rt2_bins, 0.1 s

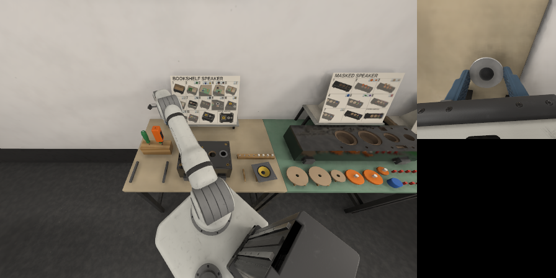R 762 -230 55, 0 -1 -100, 87 -50 1, 56. Base. Head -45 51. Camera -22 96 807, 45 -44 -78, -70 -71 0

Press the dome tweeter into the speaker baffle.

0 128 128 146 128 128 128 148 128 128 128 128 128
